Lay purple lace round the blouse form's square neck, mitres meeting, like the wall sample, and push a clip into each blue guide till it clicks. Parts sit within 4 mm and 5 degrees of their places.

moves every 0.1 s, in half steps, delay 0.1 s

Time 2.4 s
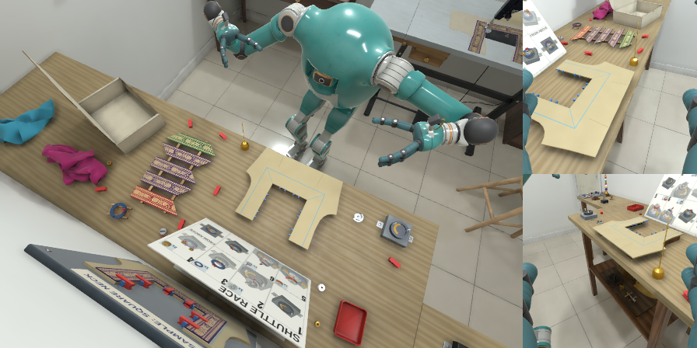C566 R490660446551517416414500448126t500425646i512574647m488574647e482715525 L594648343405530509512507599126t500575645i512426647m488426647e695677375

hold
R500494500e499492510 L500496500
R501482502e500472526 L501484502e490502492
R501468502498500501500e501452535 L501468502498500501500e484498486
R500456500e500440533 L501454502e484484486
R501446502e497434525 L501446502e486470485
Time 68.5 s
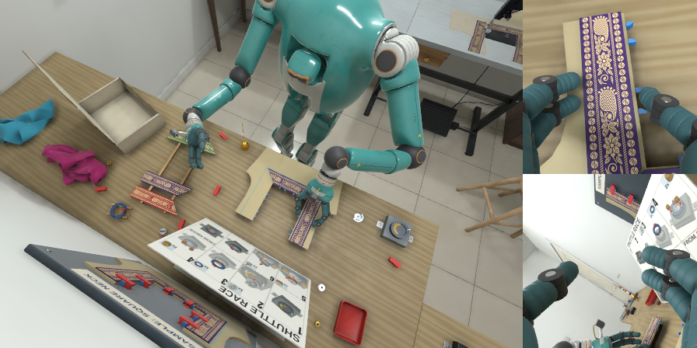C566 R459663339529465411464582456056t500463645i512536646m488537647e485693452 L545703300470577444420513559052t500535646i512467646m488466647e633679346

L486500507
L489500505
L489500505
L493500504
hold
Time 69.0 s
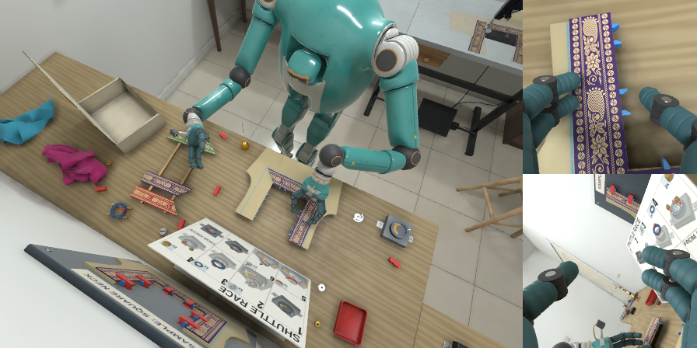C566 R459663339529465411464582456056t500463645i512536646m488537647e485693452 L542703302470577444420513559053t500535646i512467646m488463647e630680346

Lm500504499
Lm500505499
R500498500t500504501i500496501m500496500 Lm500506499
R500488500t500512501i500488501m500488500 L505498497
R500472500t500512500m500488500 L511490495m500507499e513486494
R500448500t500511500i500488500m500488500 L509472496m500506499
R500426500t500504499i500496499m500496499 L503456498m500501500
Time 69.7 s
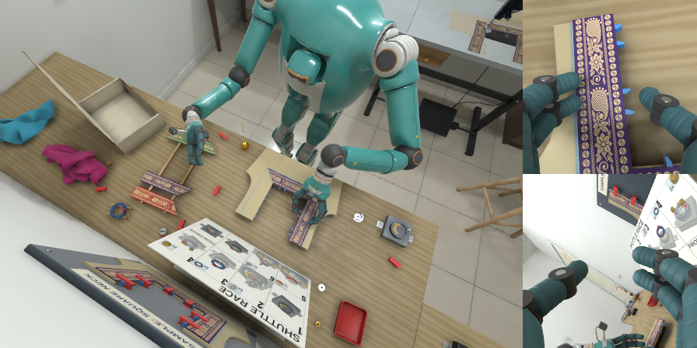C566 R459659339529465411464582456036t500473646i512526647m488527647e484692452 L543701302470577444420513559051t500535646i512467646m488468646e631679345

R498416501t500503500i500496500m500497500 L500454500m500498500
R498408501t500503499i500497499m500498499 L499460498
R501406502t500505499i500496499m500496499 L499478498
R500406500t500501500i500499500m500499500 L500492500
R500414500m500499500
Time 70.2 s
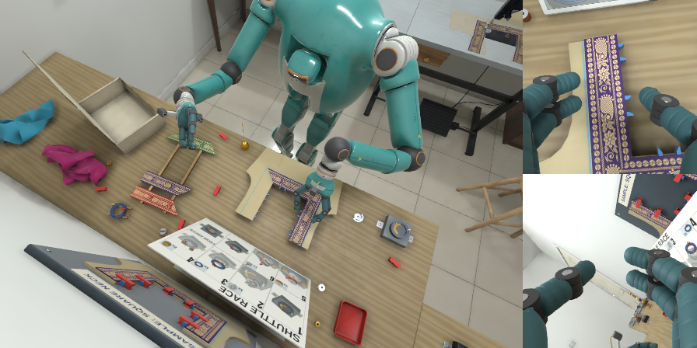C566 R459635339529466411464583457024t500479645i512520646m488521646e475686451 L543692301470577444420513559051t500535646i512467646m488467646e629676342

R500420500e459462496 L500500500
R500440500
R500462500
R501480502
hold
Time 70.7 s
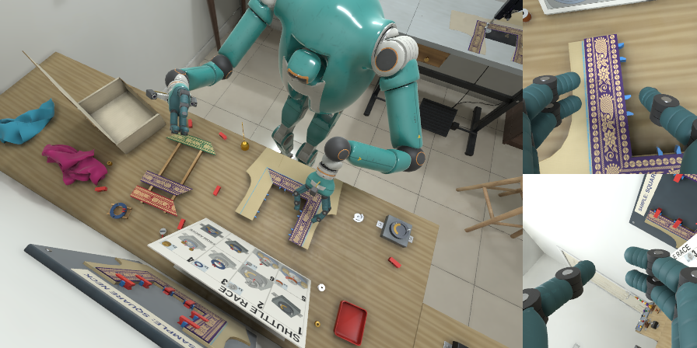C566 R459618339529466411464583457025t500478645i512521647m488521646e466678450 L543692302470577444420513559051t500535646i512467646m488467646e629676342

hold
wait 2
B501500499
B506496490
B516489473
B525482455
